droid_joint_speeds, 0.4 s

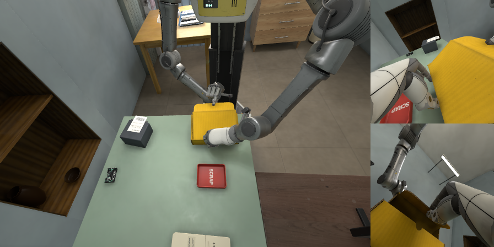R joints 16 12 -80 68 -109 -92 124, 449 44 123, 100 7 -5, 5 1 100, 0, tips 18 44 133, 18 56 135, 7 48 68, -11 46 60. L joints 77 38 -128 76 20 27 70, 609 89 60, -22 -15 -96, -31 95 -8, 32, tips 13 -17 134, 15 -84 135, 7 -47 80, -11 -44 71. Torso joints 849. Base. Camera 988 182 715, -53 -31 -79, -33 93 -14

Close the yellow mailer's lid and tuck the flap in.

[0.06, -0.14, 0.02, -0.39, -0.19, -0.30, 0.27, 1.00, 0.000, 0.000, 0.000, 0.000, 0.000, 0.000, 0.000, 0.000, 0.000, 0.000, 0.000, 0.000, -0.01, 0.01, 0.01, 0.03, -0.01, -0.03, -0.01, 0.71, 0.000, 0.000, 0.000, 0.000, 0.000, 0.000, 0.000, 0.000, 0.000, 0.000, 0.000, 0.000, 0.000, 0.000, 0.000, 0.000]
